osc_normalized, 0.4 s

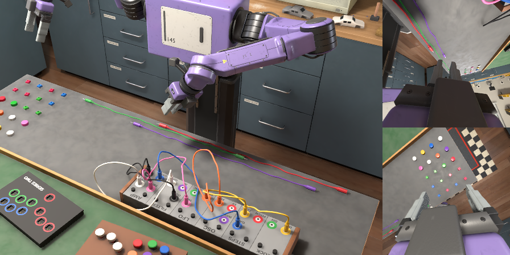R 354 -476 246, 39 -19 -90, -43 -90 0, 94. L 413 101 145, -1 -55 -83, 86 -43 28, 20. Base. Camera 1394 691 972, -70 -37 -62, -46 89 0

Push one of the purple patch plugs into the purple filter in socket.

[0.000, 0.000, 0.000, 0.000, 0.000, 0.000, -1.00, -0.127, -0.352, -0.265, -0.268, 0.290, 0.258, 0.57, 0.000, 0.000, 0.000]
